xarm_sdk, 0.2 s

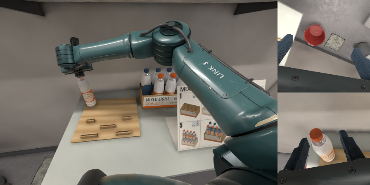R 655 61 276, 81 3 -58, 3 -100 0, 58. L 272 396 329, 0 0 -100, 0 100 0, 110. Base. Head -21 39. Camera 109 -31 515, 73 -28 -63, -36 -93 0
right.set_servo_cartesian([655.0, 60.5, 275.8, -179.9, -54.5, 1.7])
right.set_gripper_position(445)
left.set_servo_cartesian([271.8, 396.5, 329.2, 179.9, 0.0, -180.0])
left.set_gripper_position(850)
base.move(0.0, 0.0, 0.0)
head.move(-21.2, 38.7)

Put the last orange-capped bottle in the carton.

right.set_servo_cartesian([664.1, 82.7, 275.3, -180.3, -54.9, 2.5])
left.set_servo_cartesian([271.6, 396.4, 329.3, 180.0, 0.0, -180.0])
base.move(-0.1, -0.1, 0.0)
